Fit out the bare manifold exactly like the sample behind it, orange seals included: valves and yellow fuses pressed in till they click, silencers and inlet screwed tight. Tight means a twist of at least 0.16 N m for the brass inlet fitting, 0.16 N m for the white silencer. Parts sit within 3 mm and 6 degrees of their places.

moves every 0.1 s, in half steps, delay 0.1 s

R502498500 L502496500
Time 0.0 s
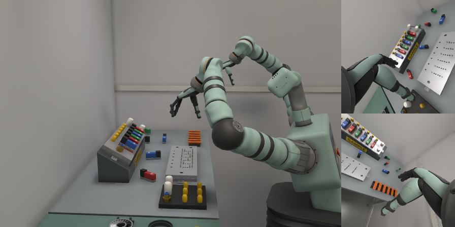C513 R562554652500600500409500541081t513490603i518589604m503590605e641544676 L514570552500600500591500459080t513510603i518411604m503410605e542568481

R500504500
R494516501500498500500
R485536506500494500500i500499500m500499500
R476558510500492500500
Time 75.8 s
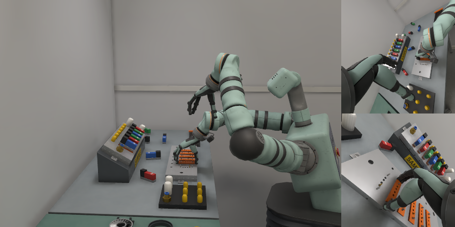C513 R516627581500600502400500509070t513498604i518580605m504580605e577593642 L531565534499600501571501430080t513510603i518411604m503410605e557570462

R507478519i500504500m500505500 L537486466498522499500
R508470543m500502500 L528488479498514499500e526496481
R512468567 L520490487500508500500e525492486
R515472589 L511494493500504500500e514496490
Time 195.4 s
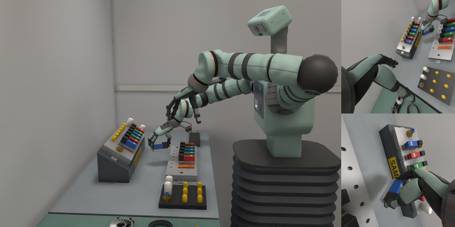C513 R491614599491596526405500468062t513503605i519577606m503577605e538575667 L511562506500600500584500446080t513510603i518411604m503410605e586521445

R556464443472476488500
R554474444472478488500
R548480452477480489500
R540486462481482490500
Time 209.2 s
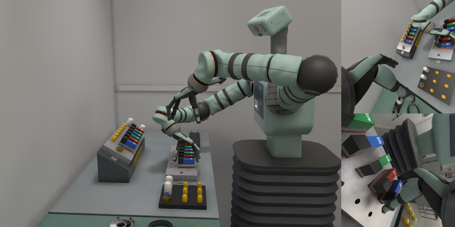C513 R515622572499595470600500495079t513493604i518585605m503584606e534585642 L510562506500600500584500446080t513510603i518411604m503410605e586521445

R501494496536502498500
R501496496534502498500
R501496498529502499500
R502496500520502499500
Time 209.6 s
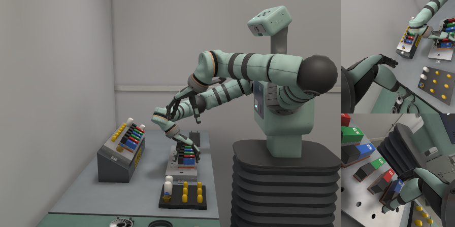C513 R515622572500600492600499494079t513493604i518585605m503584606e530577635 L510562506500600500584500446080t513510603i518411604m503410605e586521445

R502496501510500500500
R502496501
hold
hold
hold
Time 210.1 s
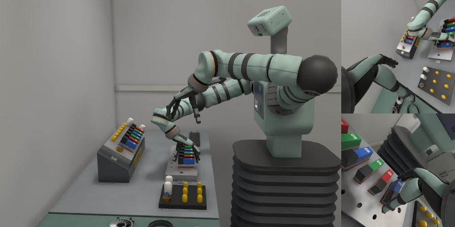C513 R515622572500600499600500494079t513493604i518585605m503584606e529574632 L510562506500600500584500446080t513510603i518411604m503410605e585521445

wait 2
Rt500505500i500495500m500496500
R504498501502502501500
Ri500495500m500496500
R502496501500500500500t500504500i500496500m500496500
Rt500504500i500495500m500495500
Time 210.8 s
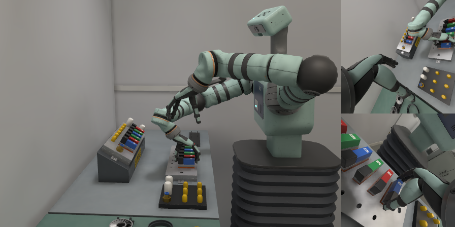C513 R515622572500600500600500493069t513498605i518579605m503580606e529574632 L510562506500600500584500446080t513510603i518411604m503410605e586521445

Rt500505500
Rt500506501m500498500
Rt501524499i499485500m500493499
Rt502540494i499474498m500487498
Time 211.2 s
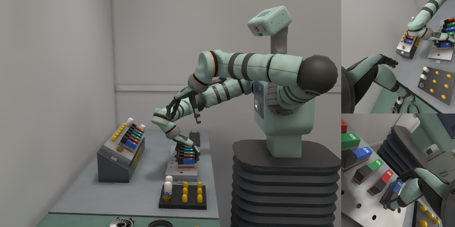C513 R515622572500600500600500493064t513501605i518577605m503578605e529574631 L511562506500600500584500446080t513510603i518411604m503410605e585521445

Rt503545491i499470497m500484498
Rt503545490i500469496m500483498
hold
R503500503t502544489
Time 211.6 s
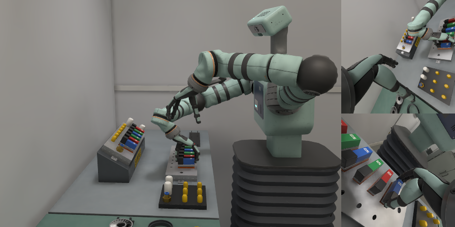C513 R515622572500600500600500493060t513503605i519577605m503574605e529574631 L510562506500600500584500446080t513510603i518411604m503410605e586521445

R503506503t503544489i498468495m501488498
R502512501
R503518503
R503522503i499469496m501487498
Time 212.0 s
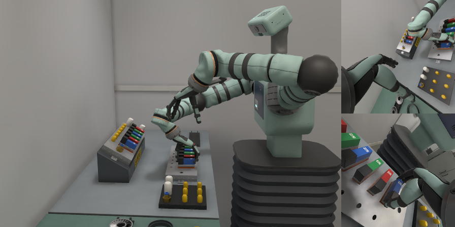C513 R515622571500600500600500493060t513503605i518576605m502574605e529574631 L511562506500600500584500446080t513510603i518411604m503410605e585521445

hold
hold
R501512504
R501502504
R503496503
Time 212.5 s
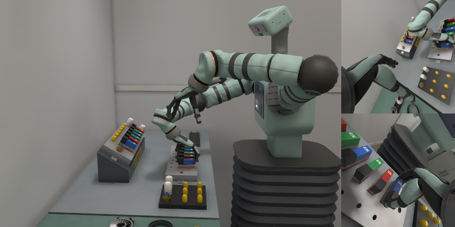C513 R515622571499600500600501492058t513503605i519577605m501571605e529574631 L511562506500600500584500446080t513510603i518411604m503410605e585521445

R503492505
R503492505
hold
hold
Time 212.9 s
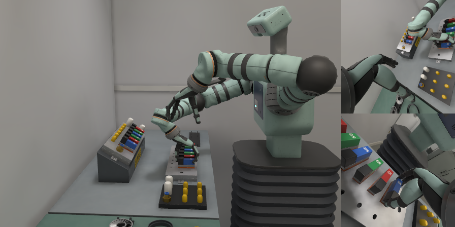C513 R515622571499600500600501492057t513504605i519578606m501570605e529574632 L510562506500600500584500446080t513510603i518411604m503410605e585521445

hold
Rt502534495i498476498m502494499 L504508507500506500500
Rt500512500i499492501m501498500 L505524513500514500500t500493502i500504501m500502500
R503492503t500499500i500501500m500501500 L507542521500524500500t500498501i500502501
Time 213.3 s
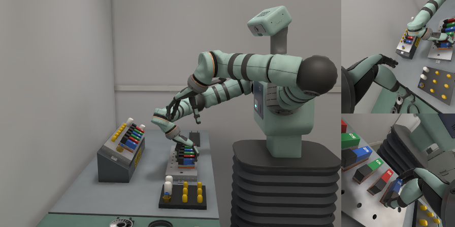C513 R515622571499600500600501492058t513504605i519578606m501570605e529574632 L510564506500600500582500443080t513510603i518411604m503410605e585521445

Rt500499500i500501500m500501500 L506558527500532500500t500495501i500505501m500505500
Rt500499500i500502500m501502500 L505566530500536500500t500495500i500506500m500505500
R503494503t500499500i500502500m501503500 L507570529500538500500t500493500i500505500m500507500
Rt500494500i500505500m501508500 L507572529500538500500t500492500i500504500
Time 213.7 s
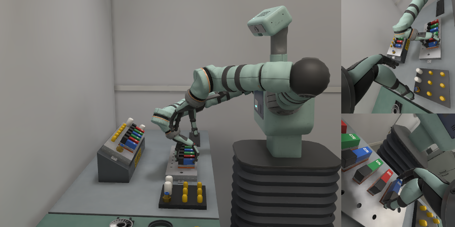C513 R515622571500600500600500492063t513501605i519580606m500572605e529574632 L511578512500600500566500425075t513505604i518419606m503416605e578523445

R503494505t500490499i500508499m501516499 L507570531500538502500t500491500i500505500m500507500
R504486509t500493500i499507499m503518499 L507570531500538502500
R504476518500504500500i499502499m505515498 L507570531500538500500t500496498i500506500m500507500
R505470538500516500500i499498500m503503500 L505570530500538500500t500499499
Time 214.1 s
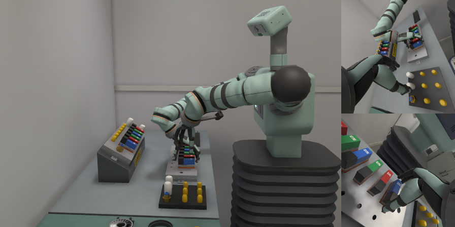C513 R515620572500600500600500493081t513492604i519588605m501586605e529573633 L512592517500600500545500410059t513495605i518423605m504422605e570527446

R504468561500526500500i500498501m501496501 L505570530500538500500t500496500i500507500m500507500
R506464577500532498500 L505570532498538500500t500495500i500510500m500510500e440540523
R506460587500538498500t500501500e522496602 L507568529499538502500t500492500i500511500m500507500e446542523
R507460591500540498500 L506560525500534502500t500496500i500505500m500505500e457544518
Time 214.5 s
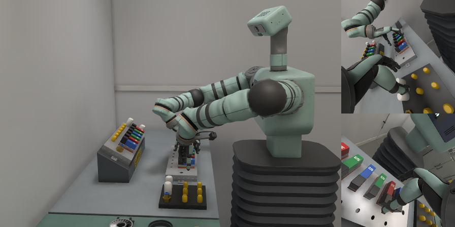C513 R516614584499600500597501475081t513492604i518585606m504587605e529571649 L513609523501600500517500401048t513491604i518431605m504431605e557536450

R507460589500538498500 L507550521500528500500t500496500i500505500m500505500e463542519
R506460587500538498500 L506534515500518500500t500497500m500505500e475528514
R507458589501540498500 L502518510500510502500t500496500m500504500
R507458589501540498500 L503508505500506502500t500496500
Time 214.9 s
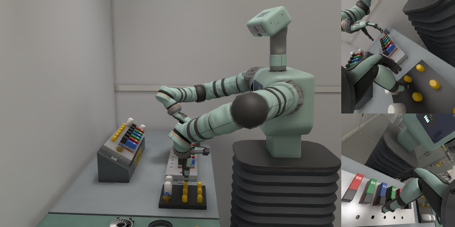C513 R517604605499600500583500445080t513493604i518586605m504586605e540567676 L513621528500600501495501400034t513485604i518439606m504438605e549545454

R507460589500538498500 Lt500493499i500506499m500503499
R507460589500538500500 Lt501486497i500510497m500505498
R505460589502538500500 Lt500499500i500501500m500501500
R504460587501538498500 Li500495501m500498501
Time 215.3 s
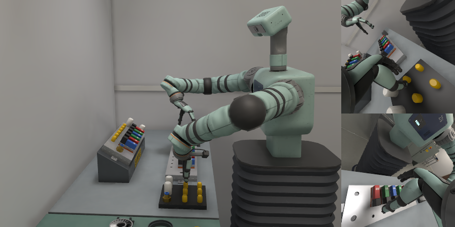C513 R518596625499600500563501423080t513493604i518586605m504586605e554559693 L513622529500600501493501400018t513476603i518447604m504443604e549545454

R506460587500538498500
R508460584500538500500
R506462579502534500500 L502496500t500502500
R506468567502528500500
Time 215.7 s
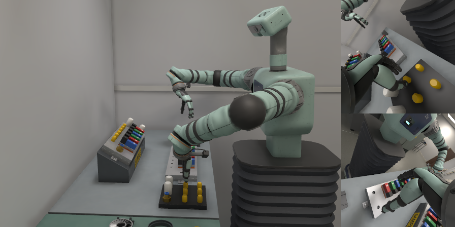C513 R518588642499600500541500409080t513493604i518586605m504586605e566553701 L513622529500600501493501400027t513480604i518440605m504440605e549545454

R504474552500524500500
R502482536500518500500
R501488522500510500500
R502492510
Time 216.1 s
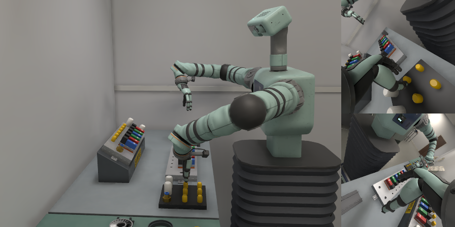C513 R519583654499600500524500403080t513493604i518586605m504586605e576546706 L513622529500600501493501400029t513481604i518440605m504440605e549545454

hold
R502498500502500500500
hold
hold
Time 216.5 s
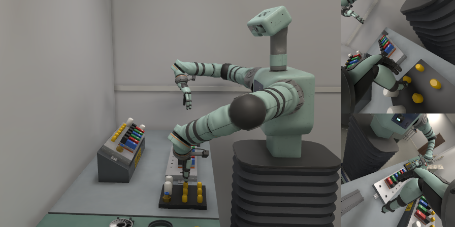C513 R519582655500600500522500402080t513493604i518586605m504586605e577545706 L513622529500600501493501400029t513482604i518440605m504440605e549545454

hold
hold
L502496500
R503498497 L504496499
L504496499
hold
R502496500
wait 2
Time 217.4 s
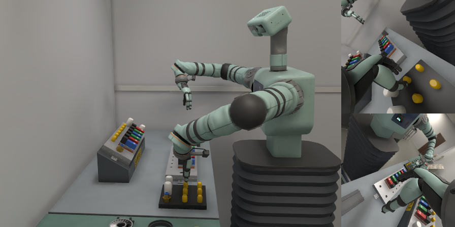C513 R519582655500600500522500402080t513493604i518586605m504586605e577545706 L514622529500600501493501400029t513482604i518440605m504440605e549545454

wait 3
L500506500498500500500
L498514500
L500522498
L501524498t500498500i500503500m500503500
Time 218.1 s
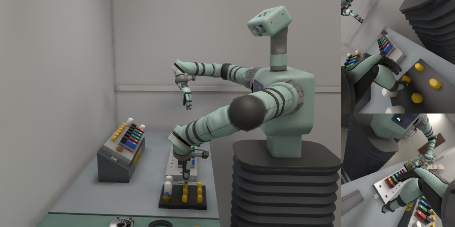C513 R519582655500600500522500402080t513493604i518586605m504586605e577545706 L513624529500600500493500400029t513482604i518440605m504440605e548547454

L502520500500500500500t500496500i500505500m500505500
L502514500i500505500m500505500
Lt500496500i500506500m500505500
Li500506500m500505500
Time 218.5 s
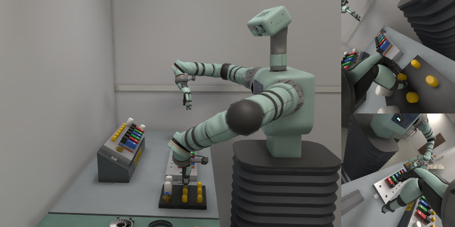C513 R519582655500600500522500402080t513493604i518586605m504586605e577545706 L513628528500600500493500400022t513479604i518444605m504444605e547549455

Lt500497501i500506500m500505500
L502498500t500497501i500506500m500505500
Lt500496500i500501500m500505500
Lt500494500m500501500
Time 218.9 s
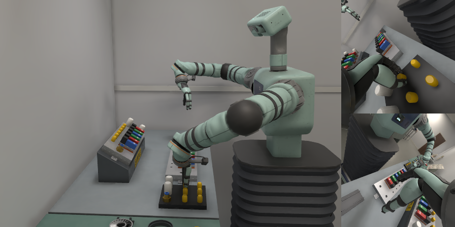C513 R519582655500600500522500402080t513493604i518586605m504586605e577545706 L513628529500600500493500400013t513476605i518450606m504449606e547549455

Lt500495499i500505499m500501499
Lt500492497i500509497m500503498
L502496500t500492497m500505498
L502486500t500491497
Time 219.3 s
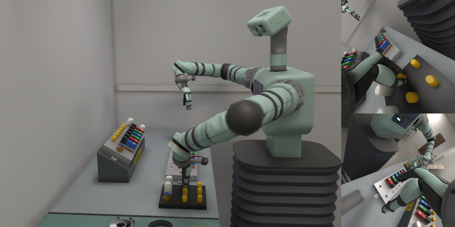C513 R519582655500600500522500402080t513493604i518586605m504586605e577545706 L513629529500600500493500400010t513474605i518451606m503450606e547549455

L502474501
L500466518t501491497
L497458540m500503498
L496446561
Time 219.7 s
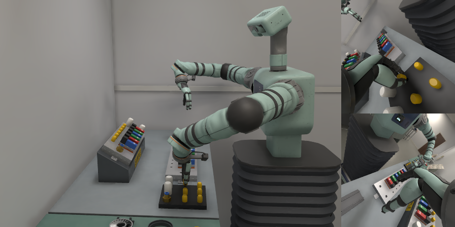C513 R519582655500600500522500402080t513493604i518586605m504586605e577545706 L513624530500600500493500400010t512474604i518452605m503451605e547547455

L495438575e458474539
L495440583t502490497e451472547
L494444588e448474558
L493454592
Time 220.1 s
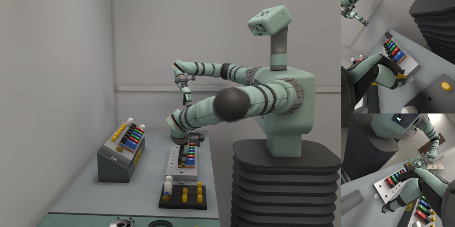C513 R519582655500600500522500402080t513493604i518586605m504586605e577545706 L511612546500600499493499400010t513474604i518452605m503451605e538541463

L492460596
L495476598
L493484600t501488497i499508497m501504499
L492492603t501487497i499509497e456500593
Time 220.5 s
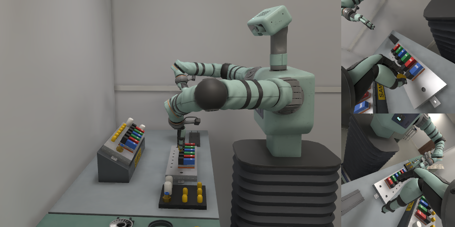C513 R519582655500600500522500402080t513493604i518586605m504586605e577545706 L509604567500600499493499400010t513474604i518452605m503451605e527538479

L492500603e463502595
L493508600m500504498e470512598
L493516600e478522596
L492528596e484532598
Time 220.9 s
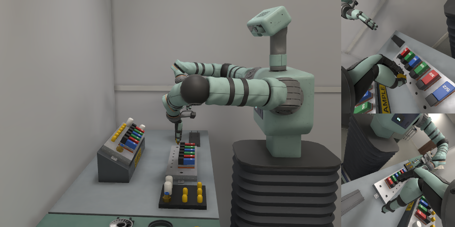C513 R519582655500600500522500402080t513493604i518586605m504586605e577545706 L507605593501600499493499400009t513473605i519452606m504451605e517540505

L493536592
L495544581
L494548571
L495542557
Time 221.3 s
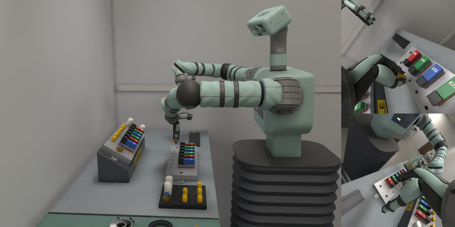C513 R519582655500600500522500402080t513493604i518586605m504586605e577545706 L505613611501600499492499400009t513473605i519452606m503451605e516546520

L498534542
L498524525
L499516515
hold
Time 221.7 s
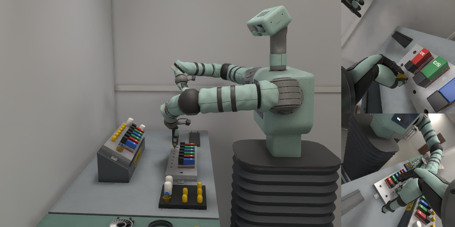C513 R519582655500600500522500402080t513493604i518586605m504586605e577545706 L504621622500600499493499400009t513473605i519452606m503451605e518555532

L502500500
hold
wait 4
L501496496
hold
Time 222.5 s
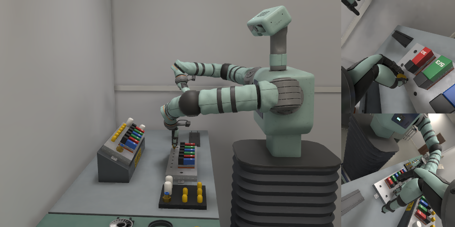C513 R519582655500600500522500402080t513493604i518586605m504586605e577545706 L504622622500600500493500400009t513473605i519452606m503451605e518555532

hold
L503498497
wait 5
Lt502487496
hold
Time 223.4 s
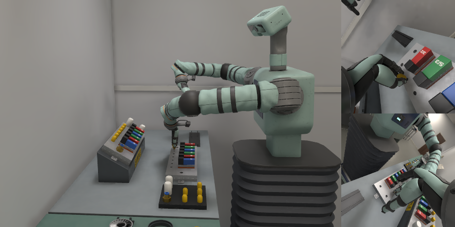C513 R519582655500600500522500402080t513493604i518586605m504586605e577545706 L504622622500600500493500400009t513473605i519452606m503451605e518555532

hold
L502502500500500498500
L502508500499500496500t502491498i498507498m500503499
L502510500
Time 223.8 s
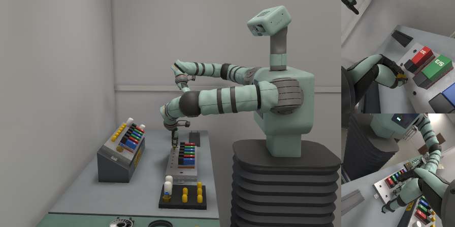C513 R519582655500600500522500402080t513493604i518586605m504586605e577545706 L504623622501600499493499400009t513473605i519452606m503451605e519556532

L503508497t501491497i499507497
hold
L501498498
hold
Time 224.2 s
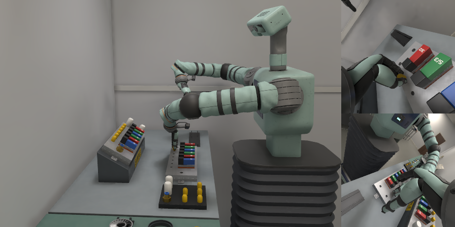C513 R519582655500600500522500402080t513493604i518586605m504586605e577545706 L504625622502600499493499400010t514474605i518451605m503451605e519558533

hold
L503502497t500489497i499508498
L503506497t501485495i499511496m501504498
L501508498t501484495m501505498
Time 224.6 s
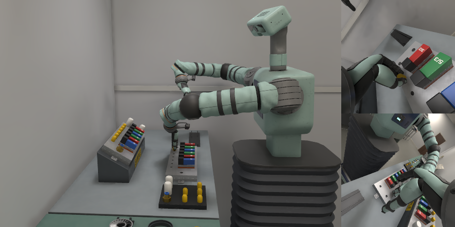C513 R519582655500600500522500402080t513493604i518586605m504586605e577545706 L504625622502600499493499400010t514474604i518451606m503451605e519558533

L501508498t501484494i499512495
L503508495
L501510496t501482494i499513495m500506498
L501510498t502481493i499515494m500507497
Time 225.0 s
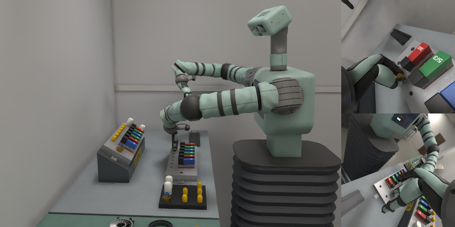C513 R519582655500600500522500402080t513493604i518586605m504586605e577545706 L504627622502600499493500400009t513473604i517452605m504451605e519559533

Lt502480492
L501502496m500507497
L501496496
L501492496e499488502
L501488496e498488500
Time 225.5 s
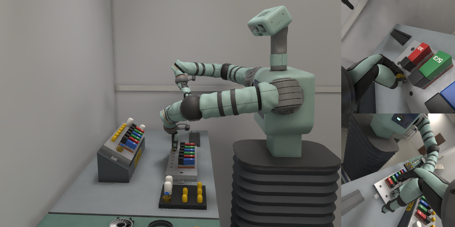C513 R519582655500600500522500402080t513493604i518586605m504586605e577545706 L504626622502600499493499400008t513472604i517452606m503451605e519560533

hold
hold
hold
hold
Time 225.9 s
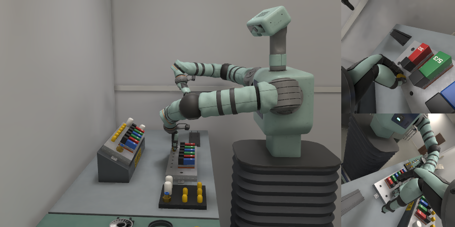C513 R519582655500600500522500402080t513493604i518586605m504586605e577545706 L504626622502600499493499400009t513472604i517451606m503450605e519558533

Lt501485495i500512495m501506497
Lt500495499i500504499m500502499
Lt500501500i500499500m500499500
Lt500501500m500499500
L501492498500498500500t500502500i499499500m500498500
L501492498t500502500i499499500m500498500
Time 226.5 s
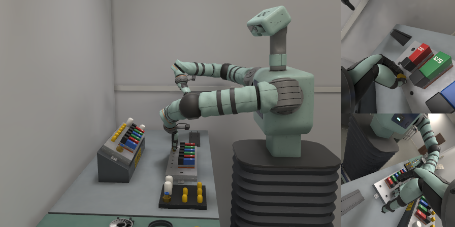C513 R519582655500600500522500402080t513493604i518586605m504586605e577545706 L504626622502600499493499400012t513474604i517449606m503449606e519558533

L501484498t500505500i500494499m500494499
L504470493t500505500i501491498m500494499
L509456475i501493499
L511448452t500501500i501498500m500499500
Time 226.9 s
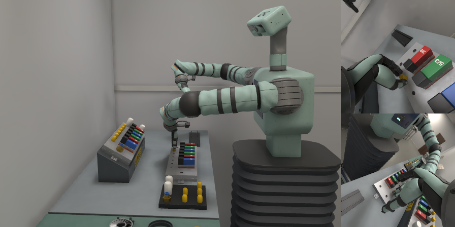C513 R519582655500600500522500402080t513493604i518586605m504586605e577545706 L504621621502600499494499400023t513479604i517442605m503443605e518553530

L519452424t500501500i501500500m500499500
L524464402e493454409
L525478391500502500500
L527492389
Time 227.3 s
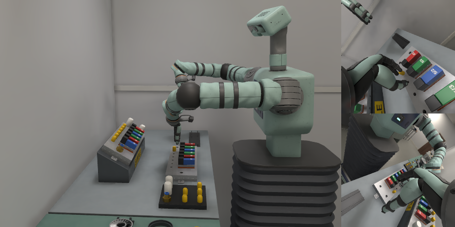C513 R519582655500600500522500402080t513493604i518586605m504586605e577545706 L507613607501600500494500400025t513480604i518441605m503442605e516545516

L529496388
L529498388t500501500
L527500389e534488399
L527500389m501499500
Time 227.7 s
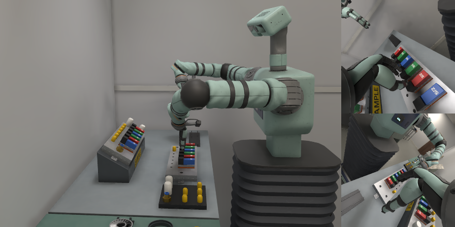C513 R519582655500600500522500402080t513493604i518586605m504586605e577545706 L513612583500600500493500400026t513480604i518441605m503441605e520541493

L529498388500500500500
L528500386i500499500
L527504387
L525510391t500501500
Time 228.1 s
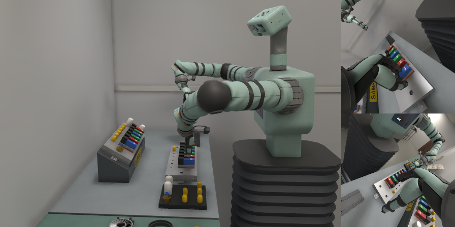C513 R519582655500600500522500402080t513493604i518586605m504586605e577545706 L519612556500600501493501400027t513481604i518441605m504440605e536539466

L525520397
L525528406
L521530423
L515528443e535502475
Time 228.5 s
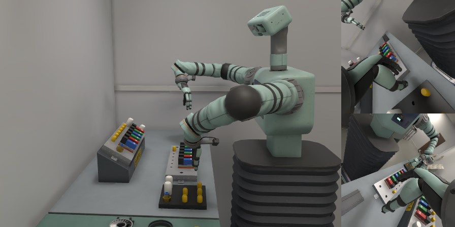C513 R519582655500600500522500402080t513493604i518586605m504586605e577545706 L523616537500600501493501400028t513481604i518440605m504440605e548540455

L510522463e520502487
L505516478e509504494
L504506489
hold
